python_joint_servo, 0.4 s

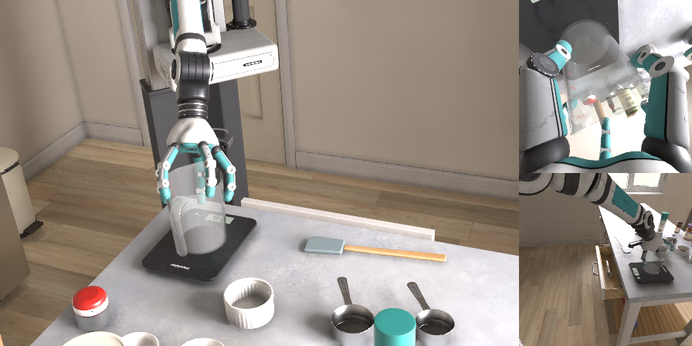R joints 15 40 81 -16 22 23, 803 -230 290, 56 -26 -79, 71 -34 62, 135, tips 0 -84 146, 64 -20 147, 43 59 146, -40 57 147, -57 -18 147. Torso joints 703. Camera 1966 -476 1004, -82 27 -50, 36 93 -8
arm.servo_j([0.268, 0.697, 1.420, -0.282, 0.380, 0.401])
arm.gripper.move(0.135)
arm.move_thumb(0.000, -0.084, 0.146)
arm.move_index(0.064, -0.020, 0.147)
arm.move_middle(0.043, 0.059, 0.146)
arm.move_ring(-0.040, 0.057, 0.147)
arm.move_little(-0.057, -0.018, 0.147)
torso.move(0.703)

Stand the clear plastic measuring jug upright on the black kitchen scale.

arm.servo_j([0.267, 0.707, 1.425, -0.295, 0.366, 0.415])
arm.gripper.move(0.120)
arm.move_thumb(0.001, -0.066, 0.149)
arm.move_index(0.041, -0.014, 0.145)
arm.move_middle(0.026, 0.043, 0.147)
arm.move_ring(-0.023, 0.042, 0.147)
arm.move_little(-0.039, -0.011, 0.144)
